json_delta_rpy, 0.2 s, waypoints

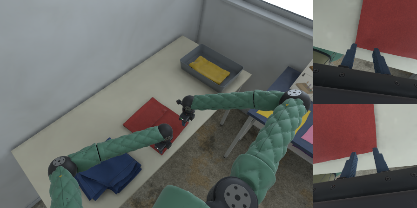R 574 -539 40, 0 0 -100, 28 -96 0, 36. L 507 -310 41, 0 0 -100, 27 -96 0, 37. Base. Camera 95 22 1219, 48 -33 -81, -57 -82 -1

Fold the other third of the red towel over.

{"right": {"position": {"x": 0.7, "y": 0.1, "z": -16.9}, "rotation": {"roll": -0.4, "pitch": -0.1, "yaw": 0.5}}, "left": {"position": {"x": -0.3, "y": -0.2, "z": -17.5}, "rotation": {"roll": 0.0, "pitch": 0.1, "yaw": 0.1}}, "base": {"forward": 0.0, "left": -0.1, "turn_left": 0.0}}
